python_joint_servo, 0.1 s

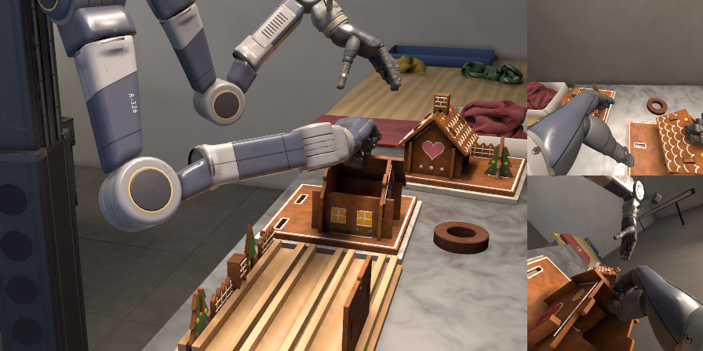R joints 40 28 -79 84 93 -31 -87, 491 82 151, 43 53 -73, 8 78 62, 2, tips 16 40 123, 21 58 123, 3 56 121, -10 40 66, -21 39 60. L joints 25 29 6 102 34 -98 5, 511 281 255, 9 -50 -86, -99 -17 0, 96, tips 15 12 123, 21 -106 124, 4 -106 125, -13 -107 122, -28 -104 102. Torso joints 708. Base. Camera 414 -1183 559, -8 94 -33, 100 8 0
right.servo_j([0.698, 0.486, -1.381, 1.467, 1.631, -0.539, -1.515])
right.gripper.move(0.002)
right.move_thumb(0.016, 0.040, 0.123)
right.move_index(0.021, 0.058, 0.123)
right.move_middle(0.003, 0.056, 0.121)
right.move_ring(-0.010, 0.040, 0.066)
right.move_little(-0.021, 0.039, 0.060)
left.servo_j([0.432, 0.505, 0.098, 1.785, 0.588, -1.715, 0.085])
left.gripper.move(0.096)
left.move_thumb(0.015, 0.012, 0.123)
left.move_index(0.021, -0.106, 0.124)
left.move_middle(0.004, -0.106, 0.125)
left.move_ring(-0.013, -0.107, 0.122)
left.move_little(-0.028, -0.104, 0.102)
torso.move(0.708)
base.move(0.000, 0.000, 0.000)

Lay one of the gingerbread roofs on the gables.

right.servo_j([0.699, 0.484, -1.382, 1.458, 1.631, -0.544, -1.519])
right.gripper.move(0.000)
right.move_thumb(0.017, 0.045, 0.121)
right.move_index(0.021, 0.055, 0.122)
right.move_middle(0.004, 0.053, 0.120)
left.servo_j([0.432, 0.507, 0.097, 1.784, 0.587, -1.716, 0.086])
